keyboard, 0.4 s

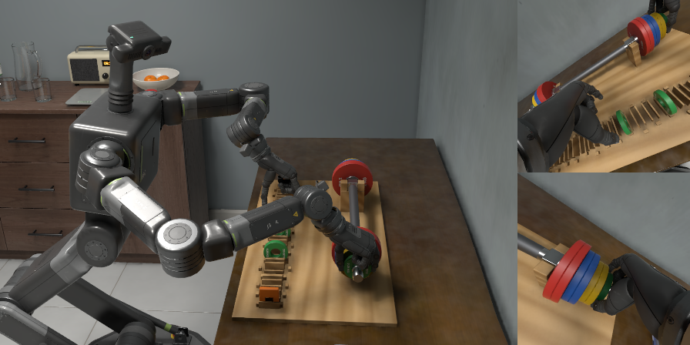R 203 853 1292, 1 99 14, 99 0 -11, 38, tips 16 11 125, 16 84 126, 6 45 63, -10 43 56, -22 41 51. L 37 825 1580, -1 99 -13, -99 0 10, 55, tips 15 1 125, 15 -95 125, 6 -43 74, -10 -41 66, -21 -39 60. Base. Camera 951, -1 42 91, 100 3 0

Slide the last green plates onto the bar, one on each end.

R> x15 L> a9 f23 s11
